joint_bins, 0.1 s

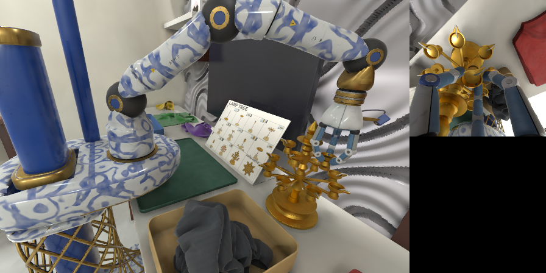R joints 43 47 7 62 -5 73 121, 513 -369 1022, -1 1 -100, -92 -39 1, 29, tips 0 -36 147, 14 8 147, -13 8 147. Torso joints 574. Base. Camera -2 -592 1255, 45 80 -39, 88 -48 4

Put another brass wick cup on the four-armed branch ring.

128 128 128 129 128 127 128 25 128 128 128 128 128 128 128 128 128 128 128 128 128
